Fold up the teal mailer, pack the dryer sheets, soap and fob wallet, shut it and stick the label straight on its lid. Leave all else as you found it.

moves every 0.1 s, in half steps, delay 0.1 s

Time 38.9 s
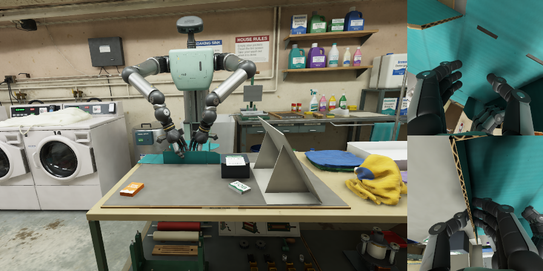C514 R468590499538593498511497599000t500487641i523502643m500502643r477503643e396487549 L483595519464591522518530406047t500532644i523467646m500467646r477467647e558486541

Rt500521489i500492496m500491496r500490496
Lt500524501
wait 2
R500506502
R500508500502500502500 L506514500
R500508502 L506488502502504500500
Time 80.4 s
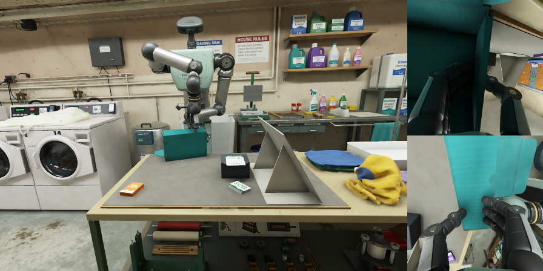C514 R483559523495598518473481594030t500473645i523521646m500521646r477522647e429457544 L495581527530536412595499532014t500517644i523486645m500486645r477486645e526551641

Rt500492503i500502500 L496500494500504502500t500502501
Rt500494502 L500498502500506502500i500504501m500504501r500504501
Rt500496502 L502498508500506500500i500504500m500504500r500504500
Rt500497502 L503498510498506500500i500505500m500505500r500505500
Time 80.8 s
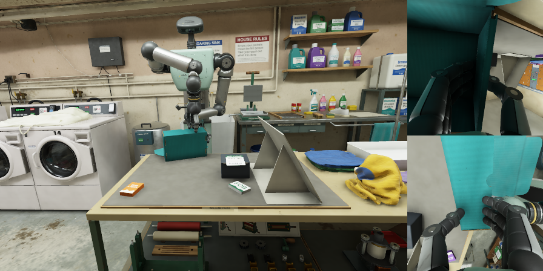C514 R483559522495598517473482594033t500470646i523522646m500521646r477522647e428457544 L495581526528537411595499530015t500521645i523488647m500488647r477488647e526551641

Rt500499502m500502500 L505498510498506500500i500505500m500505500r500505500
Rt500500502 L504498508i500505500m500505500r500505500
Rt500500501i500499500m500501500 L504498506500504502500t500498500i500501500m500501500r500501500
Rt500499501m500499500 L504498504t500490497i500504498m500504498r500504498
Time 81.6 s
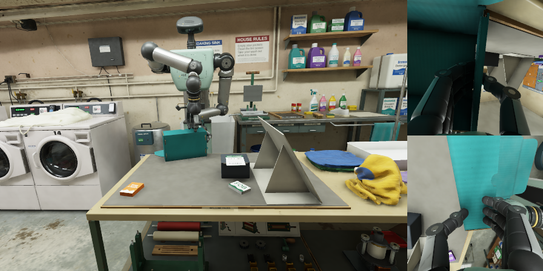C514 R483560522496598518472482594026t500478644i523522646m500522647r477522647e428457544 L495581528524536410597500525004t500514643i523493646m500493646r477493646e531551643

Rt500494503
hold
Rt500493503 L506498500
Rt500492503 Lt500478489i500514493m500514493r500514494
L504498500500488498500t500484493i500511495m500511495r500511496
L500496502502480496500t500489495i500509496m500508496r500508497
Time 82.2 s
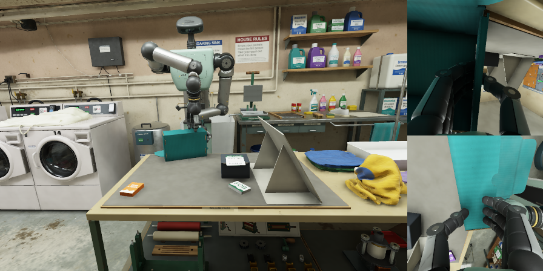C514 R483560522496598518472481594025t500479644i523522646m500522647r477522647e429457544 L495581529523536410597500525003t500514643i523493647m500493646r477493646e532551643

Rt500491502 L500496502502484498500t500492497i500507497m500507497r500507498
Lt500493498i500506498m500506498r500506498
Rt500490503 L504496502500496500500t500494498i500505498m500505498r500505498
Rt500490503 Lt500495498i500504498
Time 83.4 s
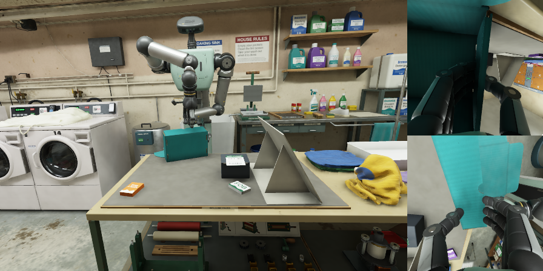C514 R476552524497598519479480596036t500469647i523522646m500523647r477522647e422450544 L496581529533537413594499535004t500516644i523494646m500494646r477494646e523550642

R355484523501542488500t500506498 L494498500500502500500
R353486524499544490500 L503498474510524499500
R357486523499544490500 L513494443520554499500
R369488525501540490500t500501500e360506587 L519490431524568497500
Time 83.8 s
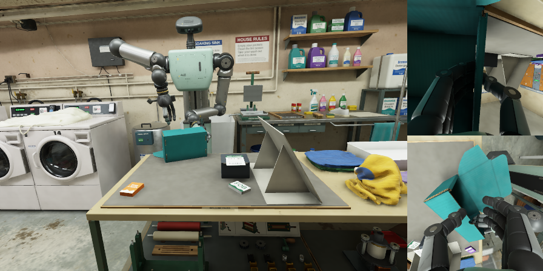C514 R444548529513598517509481598030t500475645i523523646m500523647r477523647e384450552 L495581524522541411597497523004t500515643i523493647m500494646r477495646e527551642

R385490522502536492500e388504588 L515490437524566497500i500514493m500511495r500509496
R395490517500532492500 L511492441522558497500e652482416
R407492517500528494500 L508494452520550495500t500482492i500517492m500512495e641468405
R423492514502524494500 L502496462516542495500e612462412
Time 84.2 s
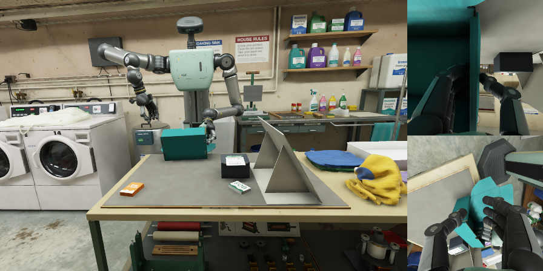C514 R420546533524596513533480592030t500475645i523523646m500523647r477523647e357451573 L497579511484555418597495478004t500515643i523492647m500493646r477495646e559551629

R429492514502522496500 L502496464516540495500e584460416
R427492516500522496500 L498500464518540493500e559460405
R417492516500524494500 L490502460517544487500e527466393
R407492517500528492500 L482504457519548483500
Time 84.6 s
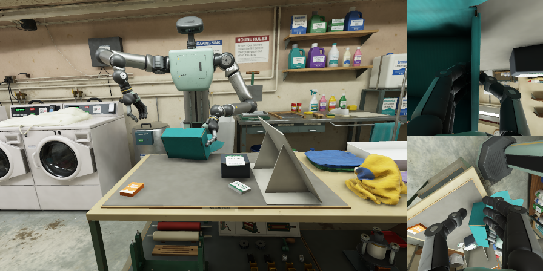C514 R404545535530595508548478585030t500475645i523523646m500523647r477523647e346454588 L496579502465565432587494450004t500515643i523492647m500494646r477496645e578543610

R393490520500532492500 L473504449521554479500t500481491r500506497
R375488524500538492500 L463504444525564475500
R391490522500534492500 L453504444523570471500
R441494513 L442504455518572465500
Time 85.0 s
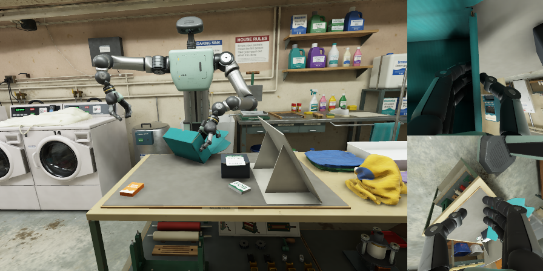C514 R379543539537593499566474570030t500475645i523523646m500523647r477523647e337460608 L489581491454579460558493419004t500515643i523491648m500494646r477497645e572536583

R486496503500504500500 L438508467512570463500
L447506475506560468500
L451506480505552472500
L446508493498554470500
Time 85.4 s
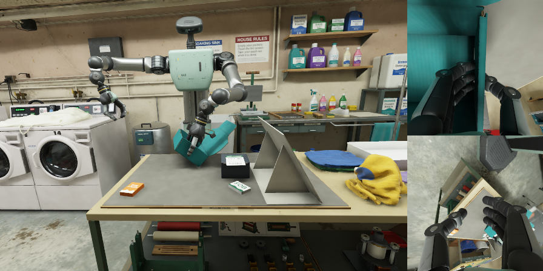C514 R375542539538592498569473568030t500475645i523523646m500523647r477523647e335462613 L477583484463592489511492401004t500516644i523493647m500494646r477495645e550518554

L434512505492564466500
L437516513488564467500
L443514513486558469500e358438507
L451516517484554469500e375460524
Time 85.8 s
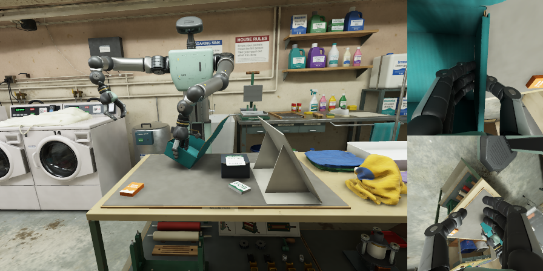C514 R375542539538592498569473568030t500475645i523523646m500523647r477523647e335462613 L463586485482598497464491407004t500516644i523494647m500494646r477495645e521500545

L453524530476554465500e418500532
L456530540468556462500e460536532
L460526548468560470500e499552524
L465518558477564481500e529546511
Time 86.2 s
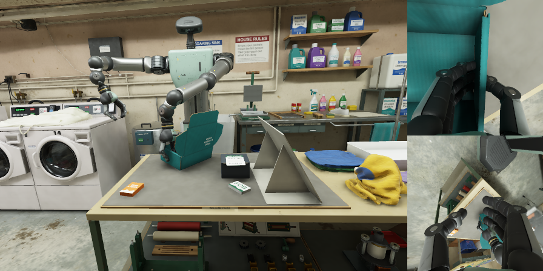C514 R375542539538593498569473568030t500475645i523523646m500523647r477523647e335462613 L452592491505598482426491433004t500516644i523494646m500494646r477494646e504499551

L475510565488570493500t500479490i500512494r500508497e550534495
L485504567496572498500
L495502564500568500500
L501502562502560502500
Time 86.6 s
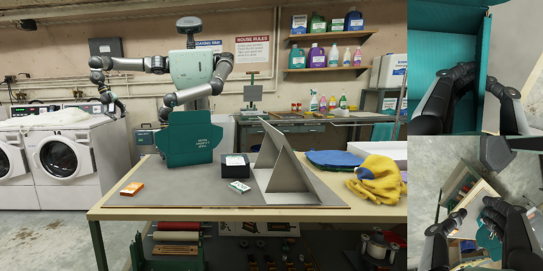C514 R375542539538592498569473568030t500475645i523523646m500523647r477523647e335462613 L447594504498596472402492480004t500516644i523494646m500494646r477494646e514507551

R502498504 L503500558502556502500
L505500550500552502500
L506500530500532500500
hold
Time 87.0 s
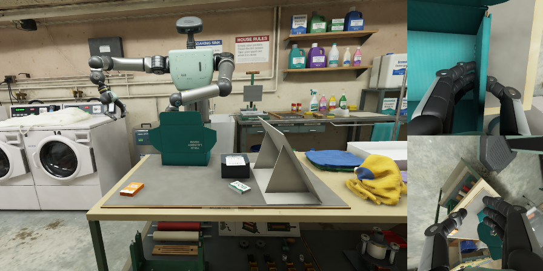C514 R375542540538592498569473568030t500475645i523523646m500523647r477523647e335462613 L447595515487596475402492520004t500516644i523494646m500494646r477494646e526509549

hold
hold
L500496502500500502500
hold
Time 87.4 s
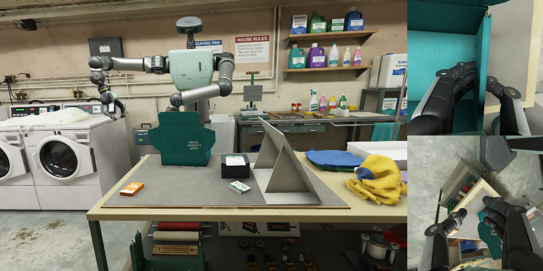C514 R375542540538592498569473568030t500475645i523523646m500523647r477523647e335462613 L447595515488596475402493521004t500516644i523494646m500494646r477494646e527509549

R506496504
R508494504
R506496502
hold
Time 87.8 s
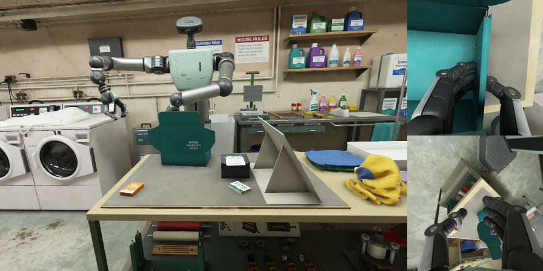C514 R376542540538593498569474568030t500475645i523523646m500523647r477523647e335462613 L447594515487596475403492521004t500516644i523494646m500494646r477494646e527509549

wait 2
Lt500489496i500506498m500506498r500504499
Lt500499500i500501500m500501500r500501500
Lt500501500i500499500m500499500r500499500
hold
Lt500500499i500499499m500499499r500499499
Lt500500499i500499499m500499499r500499499
Lt500504500i500495500m500494500r500494500
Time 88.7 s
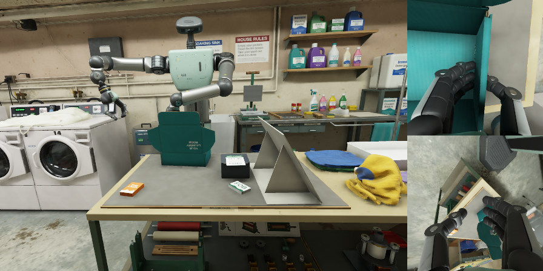C514 R376542540538593498569473568030t500475645i523523646m500523647r477523647e335462613 L447594515487596475403492521008t500518645i523492646m500493647r477493646e527509549

Lt500510500i500487500m500486500r500485500
Lt500511500i500486500m500485500
Lt500507500i500489500m500490500
Lt500502500
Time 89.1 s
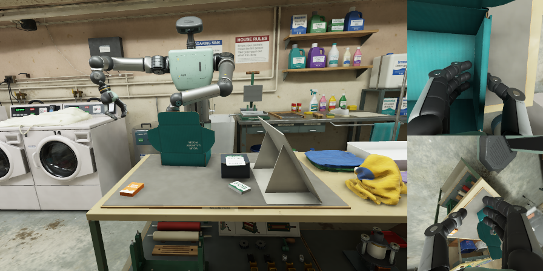C514 R376542540538592498569473568030t500475645i523523646m500523647r477523647e335462613 L447594515487596475403492521026t500526645i523483646m500482646r477482646e527509549

Lr500498501
Lt500498500
Lt500497500
L502476502t500497500
L502434502
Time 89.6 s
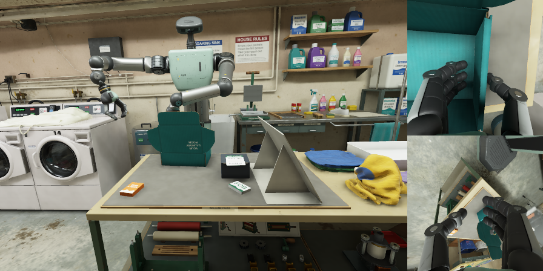C514 R376542540538592498569473568030t500475645i523523646m500523647r477523647e335462613 L447594515487596475403492521032t500527645i523477646m500478646r477477647e527509549

L508414500502490502500
L518420501508472504500e499452478
L534444500516448505500e505440474
L550466497524424509500e515432471
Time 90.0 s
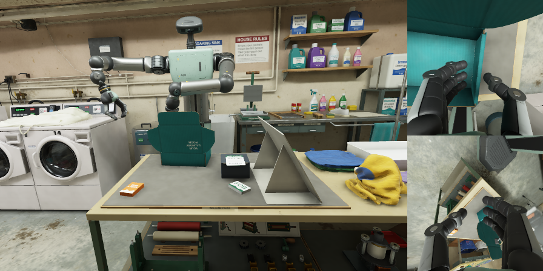C514 R376542540538592498569473568030t500475645i523523646m500523647r477523647e335461613 L448579515487596476401490511030t500525645i523477646m500477646r477477647e529502545

L560478497529408511500e529432474
L562482495531402512500e537434478
L564482495531402512500e547436484
L570480494531402512500e558446489
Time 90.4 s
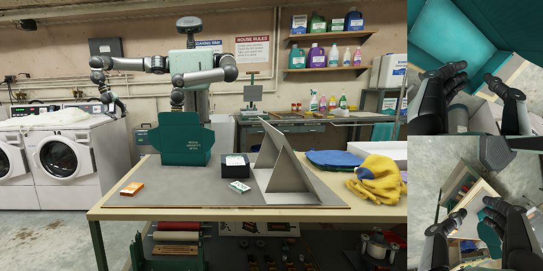C514 R376542539538592498569473568030t500475645i523523646m500523647r477523647e335462613 L459574514491599489416486448030t500525645i523477646m500477646r477477647e535488539

R524510495504510498500 L568478497531404512500e564468497
R563534481510526493500 L562478495531404512500e566494505
R591552469514538491500 L558478491531408512500e564492507
R600556465514542491500 L552478489531414512500e561490509
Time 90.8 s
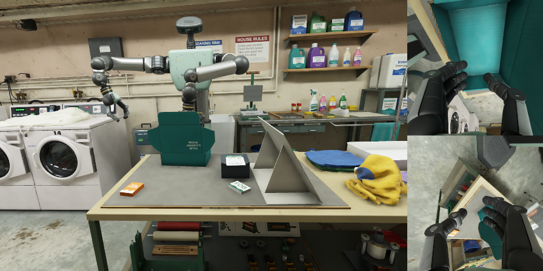C514 R382545538540592498574470560030t500475645i523523646m500523647r477523647e336461610 L473569513484599502473498404030t500525645i523477646m500477646r477477647e550480539

R598554465514540491500 L549482487531420510500e555494511
R600556467513542489500 L553490485533420512500e563506519
R600556467513544489500 L559502483533420512500e567522527
R600554467513542489500 L567512483531420512500e568540533
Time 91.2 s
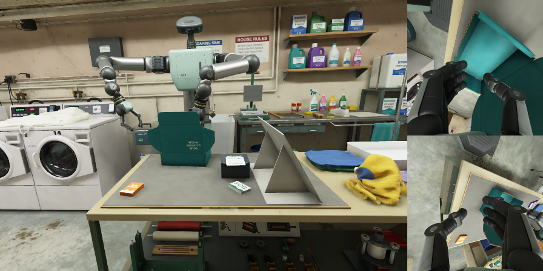C514 R403558530545589495586459532030t500475645i523523646m500523647r477523647e340464596 L484566510471595511534521408030t500525645i523477646m500477646r477477647e565479542

R600552467513540489500 L567520483531420512500e566542539
R600554467513542489500 L563528485531422512500
R600556467513544489500 L557538487531422512500
R598556467513542489500e551548439 L554548489531422510500
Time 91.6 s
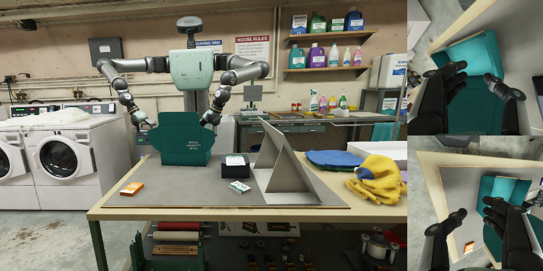C514 R424570522549587491587451499030t500475645i523523646m500523647r477523647e348471582 L498570506456589510575543450030t500525645i523477646m500477646r477477647e580488550

R575542476510532493500e545536450 L542542492524438509500
R537518488504516496500 L520520497512470505500
R508502498 L502502502
hold
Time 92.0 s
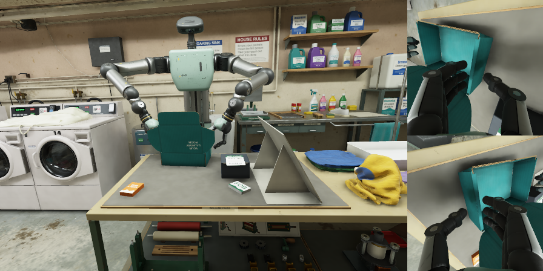C514 R440579516551585486582448476030t500475645i523523646m500523647r477523647e356478573 L506579504447585504584553494030t500525645i523477646m500477646r477477647e587495558

L496498504498500498500
L500498502
hold
hold
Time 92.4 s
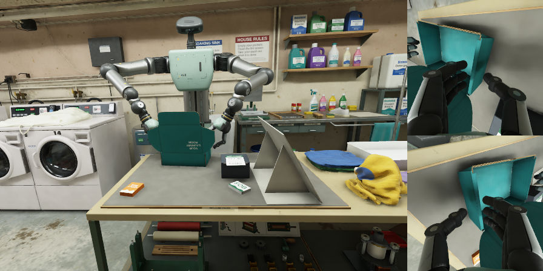C514 R440579517551585486581447476030t500475645i523523646m500523647r477523647e356479573 L505578504447585504585553494030t500525645i523477646m500477646r477477647e587495558

hold
R498500502 L502496504
hold
L502498502
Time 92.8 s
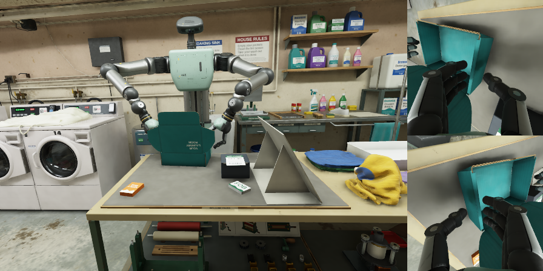C514 R440579516551585486581447476030t500475645i523523646m500523647r477523647e356479573 L506578504447585504585553494030t500525645i523477646m500477646r477477647e588495558

hold
hold
R502512506 L496514498
R504524508498502502500 L494530494500502502500
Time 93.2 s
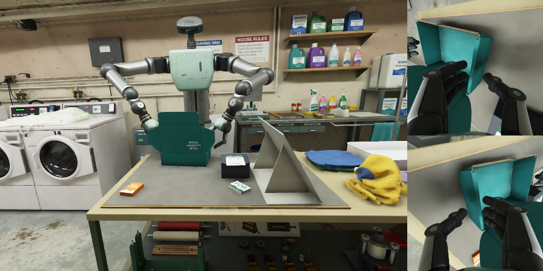C514 R440579516551585485581447476030t500475645i523523646m500523647r477523647e356479573 L506579504447585504585553494030t500525645i523477646m500477646r477477647e588495558

R502526506 L494528496
R502520502 L498518498500500500500
R500520502 L500516502
R498526504 L500516502
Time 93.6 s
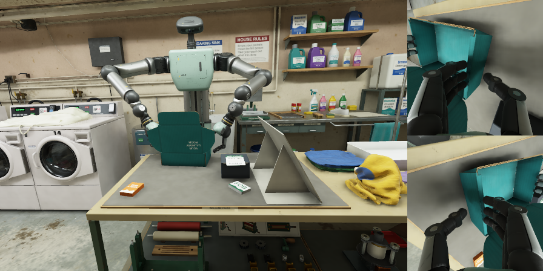C514 R440583517551584484581446476030t500475645i523523646m500524646r477523646e357481573 L505584503447585504584553493030t500525645i523477646m500477646r477477647e584498557

L500522502
Rm500498500 L502524502m500501501r500502500
R498522502m500497500r500498501 L504522502
Rm500496500r500497501 L506512500i500502500r500506499
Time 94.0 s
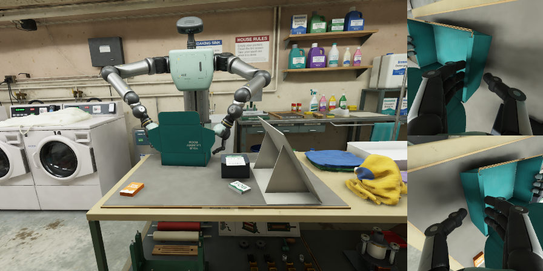C514 R440584517552584483580445477033t500475645i523525646m500526646r477525646e357482573 L504587503446584504584554493034t500525645i523475646m500474647r477472648e583499557

Ri500496500m500495500 Lm500504499r500507498
Ri500495500r500496501 Li500503500m500505499r500508498
Rm500494500 Lr500509498
R498520504i500494500m500494500r500495501 Lm500505498r500510498
R498522504m500493500 Lm500506498r500510498
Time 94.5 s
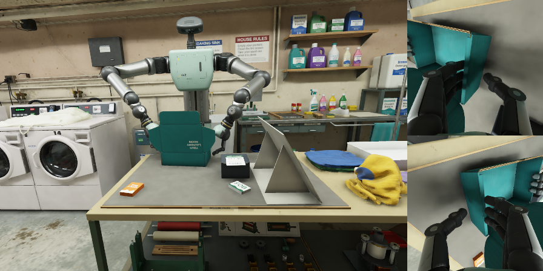C514 R440584517552584483580445477032t500475645i523525647m500525646r477525646e357483573 L504587503447584504584554493032t500525645i523477647m500475647r477473647e583500557

R496524504r500495501 Lr500511497
R496524504i500494499m500493500 Li500502500
Rr500495501 Lr500511497
Lm500506499r500512497
Ri500493498m500492500
Lr500512497
L510502499r500513497
Rm500492499 L502498502
L498492502m500506498
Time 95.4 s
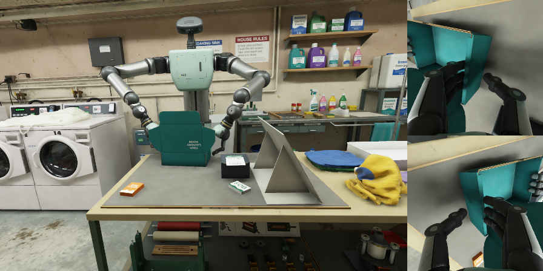C514 R441584517553583483580445477031t500475645i523523647m500524647r477523647e357483573 L504587503447584504584554492031t500525645i523478647m500477647r477475647e582500556

L504480502i500499499
L512470501i500499500m500502499r500510497
L518478497
L522496495m500502499r500509496
